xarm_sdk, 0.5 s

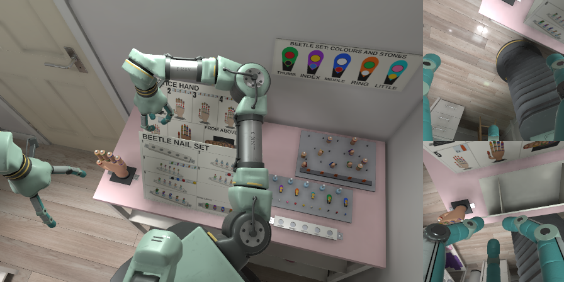R 491 -242 331, 2 8 -100, -100 10 -1, 29, tips 0 -23 146, 19 11 146, -20 11 147. L 442 99 397, 0 0 -100, 0 -100 0, 142, tips 0 82 147, 71 -41 147, -71 -41 147. Base. Camera -84 -89 1149, 43 -25 -87, -63 -77 -8
right.set_servo_cartesian([491.2, -242.3, 331.1, -179.6, 4.7, -95.7])
right.set_gripper_position(176)
right.move_thumb(0.0, -23.0, 146.4)
right.move_index(19.3, 11.2, 146.3)
right.move_middle(-19.9, 11.5, 146.5)
left.set_servo_cartesian([441.6, 99.3, 397.0, -180.0, 0.1, 0.0])
left.set_gripper_position(850)
left.move_thumb(0.0, 82.0, 146.6)
left.move_index(71.1, -41.1, 146.5)
left.move_middle(-71.1, -41.1, 146.5)
base.move(0.0, 0.0, 0.0)

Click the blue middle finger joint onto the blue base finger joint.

right.set_servo_cartesian([401.6, -376.4, 295.0, -180.1, 3.9, -121.1])
right.set_gripper_position(177)
right.move_index(18.9, 11.2, 146.0)
right.move_middle(-20.3, 12.1, 146.7)
left.set_servo_cartesian([441.6, 98.8, 397.0, -180.0, 0.1, 0.1])
base.move(0.1, -0.1, 0.0)
